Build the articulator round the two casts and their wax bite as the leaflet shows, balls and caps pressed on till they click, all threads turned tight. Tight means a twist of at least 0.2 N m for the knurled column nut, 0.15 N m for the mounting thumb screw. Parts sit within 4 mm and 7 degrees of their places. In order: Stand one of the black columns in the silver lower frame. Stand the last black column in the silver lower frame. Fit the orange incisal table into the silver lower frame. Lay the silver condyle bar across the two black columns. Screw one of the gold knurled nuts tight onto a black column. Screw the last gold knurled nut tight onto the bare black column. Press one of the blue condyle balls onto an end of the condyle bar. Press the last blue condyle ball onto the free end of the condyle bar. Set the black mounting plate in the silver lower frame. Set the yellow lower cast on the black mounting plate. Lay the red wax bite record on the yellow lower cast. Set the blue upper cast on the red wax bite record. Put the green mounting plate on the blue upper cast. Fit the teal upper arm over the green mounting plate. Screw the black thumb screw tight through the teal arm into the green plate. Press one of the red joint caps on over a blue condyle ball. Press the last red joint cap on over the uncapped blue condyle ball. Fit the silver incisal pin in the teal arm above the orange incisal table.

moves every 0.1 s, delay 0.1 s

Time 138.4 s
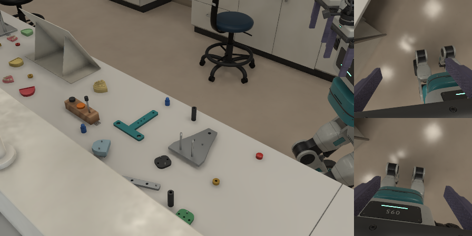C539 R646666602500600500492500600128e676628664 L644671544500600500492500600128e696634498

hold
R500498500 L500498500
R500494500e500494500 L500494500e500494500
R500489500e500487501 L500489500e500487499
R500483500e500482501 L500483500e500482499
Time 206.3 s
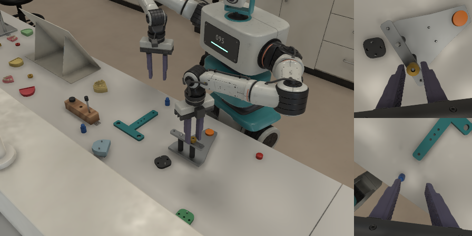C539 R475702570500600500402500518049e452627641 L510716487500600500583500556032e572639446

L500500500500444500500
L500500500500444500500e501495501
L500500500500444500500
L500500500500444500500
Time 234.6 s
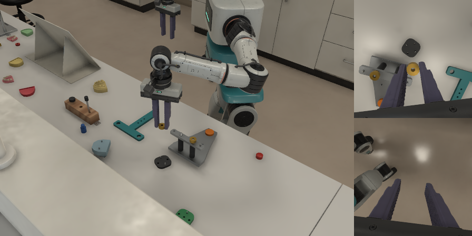C539 R483702670500600500424500565049e500627742 L483698487500600499402500518025e555651491

L518488509500457500500
L518498509500457499500
L517509509501456499500
L517516509501457500500e518514502
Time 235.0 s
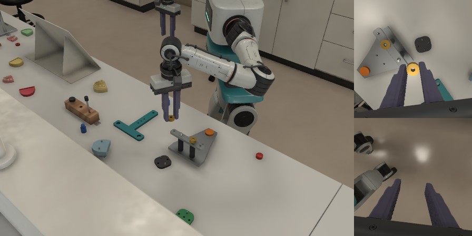C539 R483702670500600500424500565049e500627742 L491694491500600499412500453025e560654491

L517521509500457500500e521516503
L516524508500459500500e519516504
L511526506500472500500e516510503
L506526503501485500500e512508503
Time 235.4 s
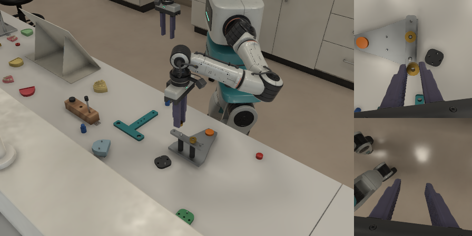C539 R483702670500600500424500565049e500626742 L498704495500600500455500411025e568660492

L503518501e507506502
L499508500
L500504500
hold
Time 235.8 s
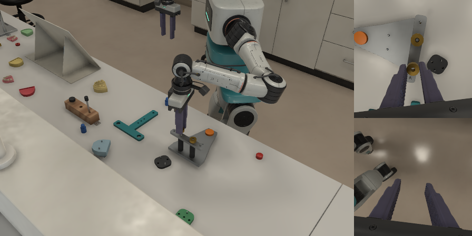C539 R483702670500600500424500565049e500627742 L499711495500600500463500407025e572662493

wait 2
L501501500
L501502500499500500500
L501503500
L500504501
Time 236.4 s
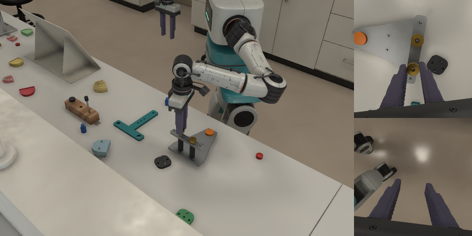C539 R483702670500600500424500565049e500627742 L499712495500600499462499407025e572662493

L500504501
L500504500
L500504500
L500504500
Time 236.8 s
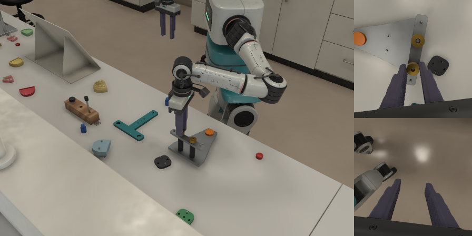C539 R483702670500600500424500565049e500627742 L500714495500600499462499407025e573662493

hold
hold
L500502500500524500500
L500502500500549500500
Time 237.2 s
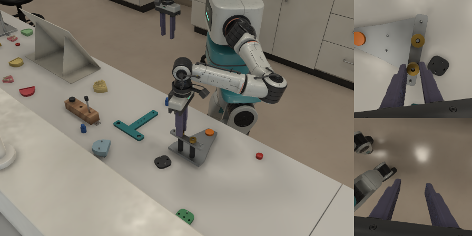C539 R483702670500600500424500565049e500627742 L499714495500600499458499409025e573662493

L500502500500557500500e501500500
L500502500500558500500
L500502500500559500500e501501500
L500502500500559500500
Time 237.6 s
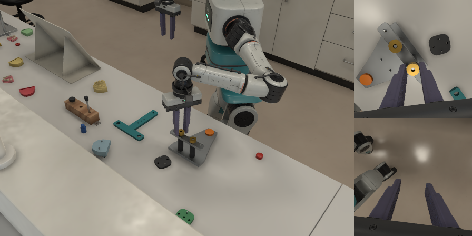C539 R483702670500600500424500565049e500627742 L499714495500600499404499473025e573662493

L500502500500558500500
L500502500500558500500e501503501
L500502500500559500500
L500502500500559500500
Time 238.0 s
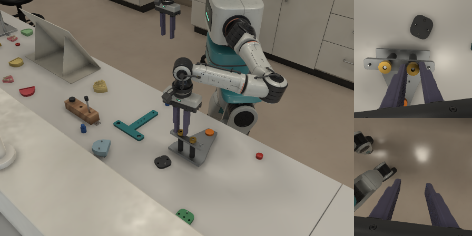C539 R483702670500600500424500565049e500627742 L499714495500600500418500557025e573662493

L500502500500558500500
L500502500500558500500e499501500
L500502500500558500500
L500502500500558500500
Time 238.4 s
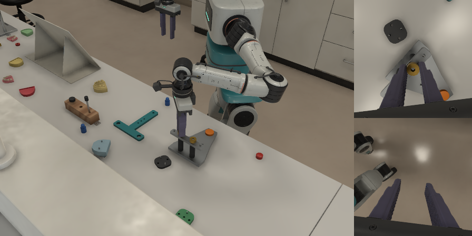C539 R483702670500600500424500565049e500627742 L499714496500600500493500600025e573662493

L500502500500558500500e499501500
L500502500500558500500
L500502500500558500500
L501502500500558500500e499499500
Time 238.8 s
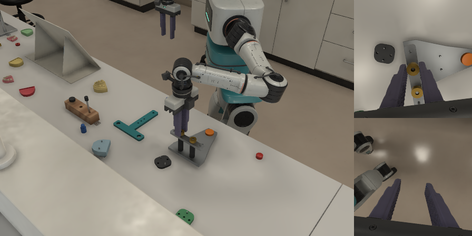C539 R483702670500600500424500565049e500627742 L499714496500600500573500568025e573662493

L501502500500558500500
L500502500500558500500
L500502500500558500500e500501500
L500502500500558500500
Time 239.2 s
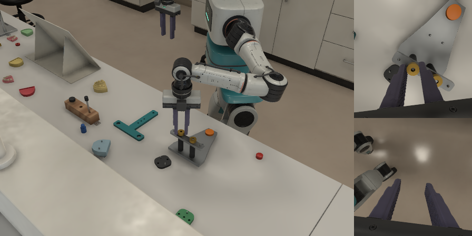C539 R483702670500600500424500565049e500627742 L499714496500600500599500487025e573661493

L501502500500558500500
L501502500500558500500e501502501
L500502500500558500500
L500502500500554500510
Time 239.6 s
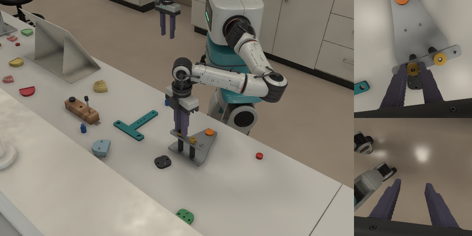C539 R483702670500600500424500565049e500627742 L499714496500600500552499415025e573661493

L500502500500533500507
L500502500500511500500
hold
L500501499500496500500
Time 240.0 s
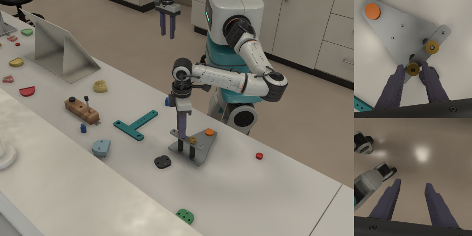C539 R483702670500600500424500565049e500627742 L499715496500600499514499401032e573661493

L500499500500476500500e500503500
L500499500500455500500
L500500500500446500500
L500500500500445500500
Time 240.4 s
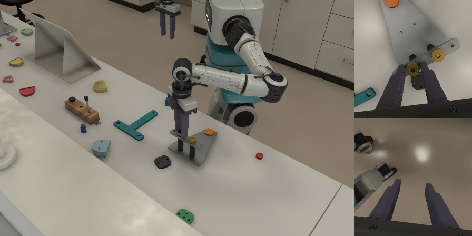C539 R483702670500600500424500565049e500627742 L499715495500600500557500418032e573661493

L500500500500445500500e499501500
L500500500500445500500
L500500500500445500500
L500500500500444500500e498501500
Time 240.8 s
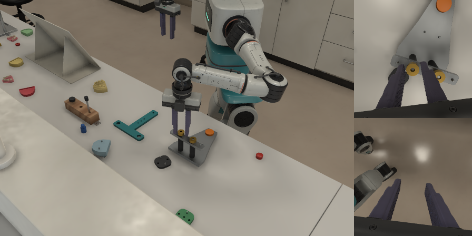C539 R483702670500600500424500565049e500627742 L499715495500600500599500488032e573661493

L500500500500444500500
L499500500500445500500
L500500500500445500500e499503501
L500500500500445500500
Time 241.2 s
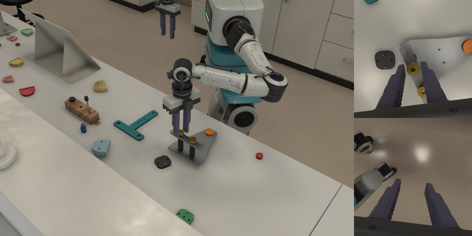C539 R483702670500600500424500565049e500627742 L499715495500600500574500567032e573661493

L499500500500445500500
L501501500500444499500
L500500500500444500500e500502500
L500500500500445500500
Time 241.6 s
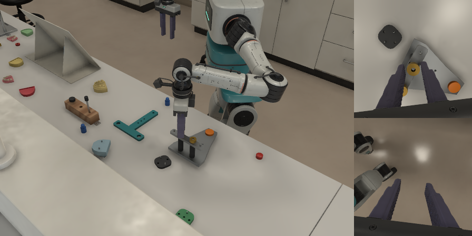C539 R483702670500600500424500565049e500626742 L499715495500600500498500600032e573661493

L500500500501445500500
L500500500500445500500e500501500
L500500500500444500500
L500500500500444500500
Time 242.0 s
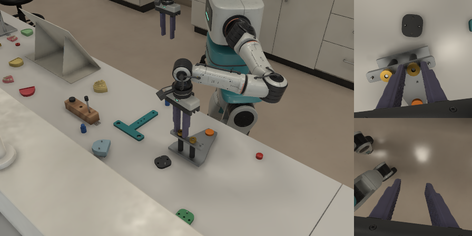C539 R483702670500600500424500565049e500627742 L499715495500600500431500573032e573662493

L500500500500445500500e499501500
L500500500500445500500
L500500500500445500500
L500500500500448500468e500501500
